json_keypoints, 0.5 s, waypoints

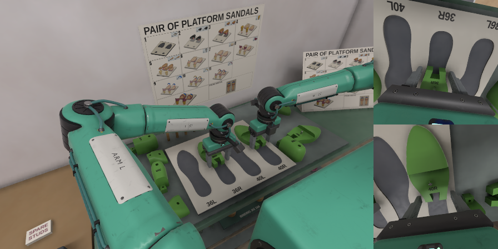R 482 -216 46, 1 0 -100, -1 -100 0, 75. L 484 -12 45, 0 0 -100, 2 100 0, 69. Base. Camera 84 257 614, 73 -28 -62, -42 -90 -8
{"right": {"points": [481.4, -216.0, 165.6, 482.6, -168.5, 45.6, 481.9, -263.7, 45.6]}, "left": {"points": [483.3, -12.5, 164.5, 484.8, 32.3, 44.7, 482.7, -56.5, 44.3]}, "base": [0.0, 0.0, 0.000]}

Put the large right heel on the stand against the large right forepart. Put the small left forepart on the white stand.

{"right": {"points": [519.3, -261.0, 205.2, 538.8, -215.7, 85.2, 493.9, -303.1, 85.2]}, "left": {"points": [531.3, 39.6, 224.6, 518.2, 87.4, 104.9, 544.9, -6.7, 104.4]}, "base": [0.0, 0.1, 0.000]}
